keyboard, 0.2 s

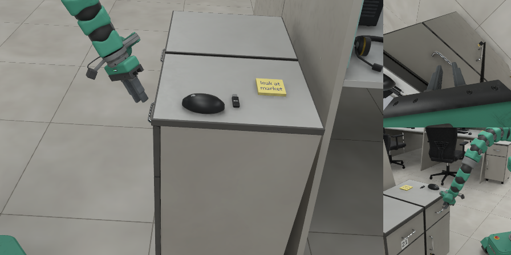R -120 629 949, 48 86 -16, -64 47 61, 24. Camera 1263, 3 61 79, 100 -4 0

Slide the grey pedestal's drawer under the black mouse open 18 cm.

> d5 f7 s2 k8 q15 j2
